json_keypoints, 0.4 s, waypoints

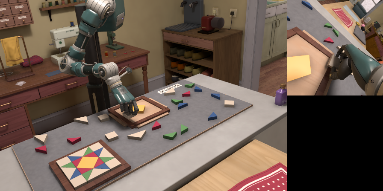R 259 -460 61, 0 0 -100, 81 -59 0, 25, tips 16 19 107, 17 74 108, 6 44 67, -10 41 59, -21 40 54. Base. Camera 631 -1502 664, -25 87 -42, 97 23 -9
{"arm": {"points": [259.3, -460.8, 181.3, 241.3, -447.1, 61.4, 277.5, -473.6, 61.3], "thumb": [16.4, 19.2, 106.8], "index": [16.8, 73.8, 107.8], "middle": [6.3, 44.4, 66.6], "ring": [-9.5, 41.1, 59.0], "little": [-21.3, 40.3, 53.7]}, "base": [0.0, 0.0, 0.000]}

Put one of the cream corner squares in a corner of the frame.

{"arm": {"points": [277.5, -441.6, 168.4, 266.4, -431.2, 48.5, 288.6, -450.5, 48.4], "thumb": [16.3, 22.4, 105.9], "index": [17.3, 70.9, 107.2], "ring": [-9.6, 41.3, 58.7], "little": [-21.0, 40.3, 53.7]}}
